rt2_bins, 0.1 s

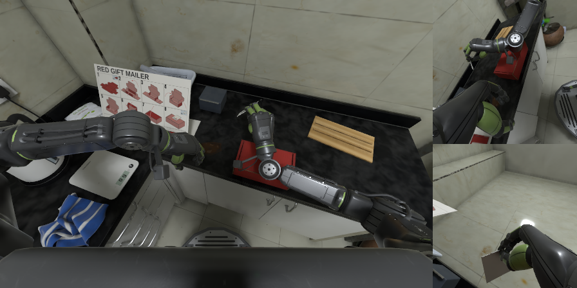R 535 -118 994, 95 18 -24, 23 4 97, 0, tips 15 45 122, 24 53 124, 6 54 124, -10 43 56, -22 42 51. L 337 88 956, -4 8 -100, -51 86 9, 37, tips 14 -21 124, 24 -72 125, 6 -73 125, -10 -40 66, -22 -39 60. Base. Head 0 55. Camera 95 0 1413, 57 0 -82, 0 -100 0

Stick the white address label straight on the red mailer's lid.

0 128 128 128 128 128 128 255 128 128 128 128 128 128 128 128 128 128 128 128 128 128 128 128 128 128 128 128 128 158 128 128 128 128 128 128 128 128 128 128 128 128 128 128 128 124 129 117 128 128
